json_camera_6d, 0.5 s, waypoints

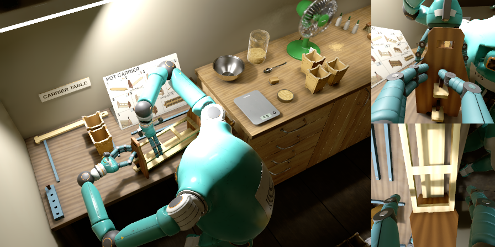R -167 96 1631, 4 66 75, 62 57 -54, 126, tips 0 -76 145, 12 74 147, -12 74 147. L -252 130 1606, 76 -47 45, 66 56 -51, 20, tips 0 19 146, 12 -17 146, -12 -18 147. Base. Camera 1443, -2 -66 -75
{"right": {"position": [-0.167, 0.096, 1.631], "rotation": [0.784, -0.487, 0.385, 0.620, 0.573, -0.536], "gripper": 0.126, "thumb": [0.000, -0.076, 0.145], "index": [0.012, 0.074, 0.147], "middle": [-0.012, 0.074, 0.147]}, "left": {"position": [-0.252, 0.130, 1.606], "rotation": [0.012, -0.680, -0.733, 0.656, 0.559, -0.508], "gripper": 0.020, "thumb": [0.000, 0.019, 0.146], "index": [0.012, -0.017, 0.146], "middle": [-0.012, -0.018, 0.147]}, "base": [0.000, 0.000, 0.000]}

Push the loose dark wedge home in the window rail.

{"right": {"position": [-0.167, 0.096, 1.631], "rotation": [0.784, -0.487, 0.385, 0.620, 0.573, -0.536], "gripper": 0.126, "thumb": [0.000, -0.076, 0.146], "index": [0.012, 0.074, 0.147], "middle": [-0.012, 0.073, 0.147]}, "left": {"position": [-0.252, 0.140, 1.616], "rotation": [0.021, -0.684, -0.729, 0.656, 0.560, -0.506], "gripper": 0.019, "thumb": [0.000, 0.019, 0.146], "index": [0.012, -0.017, 0.146], "middle": [-0.012, -0.018, 0.147]}, "base": [0.000, 0.000, 0.000]}
